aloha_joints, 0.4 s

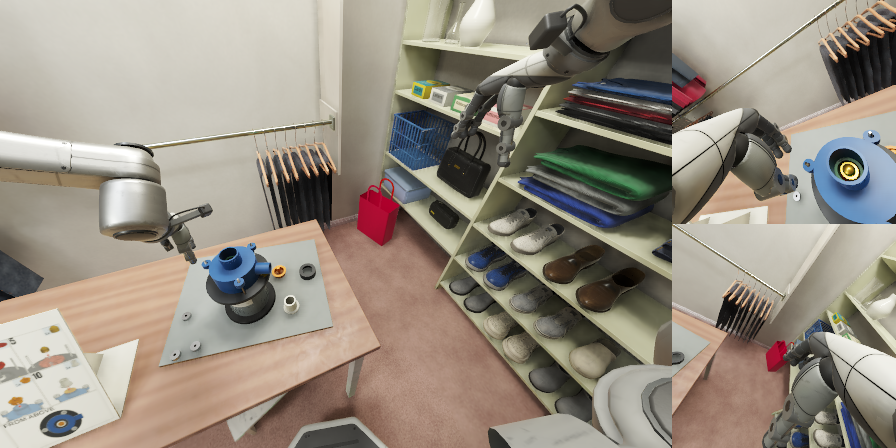R joints 64 84 -17 112 -94 100 -138, 496 -323 529, 0 0 -100, 100 0 0, 104, tips 9 -10 133, 25 112 135, 7 113 135, -11 113 131. L joints 112 74 -117 124 -116 68 -70, 533 294 280, 0 0 -100, -85 -52 0, 33, tips 14 -26 134, 25 -75 136, 7 -75 135, -11 -44 71. Torso joints 765. Base. Camera 134 -11 699, 73 -10 -68, -13 -99 0
[1.960, 1.289, -2.047, 2.160, -2.031, 1.190, -1.224, 0.32, 0.014, -0.026, 0.134, 0.025, -0.075, 0.136, 0.007, -0.075, 0.135, -0.011, -0.044, 0.071, 1.113, 1.471, -0.297, 1.962, -1.635, 1.744, -2.410, 1.00, 0.009, -0.010, 0.133, 0.025, 0.112, 0.135, 0.007, 0.113, 0.135, -0.011, 0.113, 0.131, 0.765, 0.000, 0.000, 0.000]

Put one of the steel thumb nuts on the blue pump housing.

[1.941, 1.258, -2.042, 2.114, -1.941, 1.354, -1.003, 0.32, 0.015, -0.026, 0.134, 0.026, -0.075, 0.135, 0.007, -0.075, 0.135, -0.011, -0.044, 0.072, 1.109, 1.473, -0.295, 1.967, -1.633, 1.742, -2.408, 1.00, 0.009, -0.010, 0.133, 0.025, 0.112, 0.135, 0.007, 0.113, 0.135, -0.011, 0.113, 0.131, 0.766, 0.000, 0.000, 0.000]
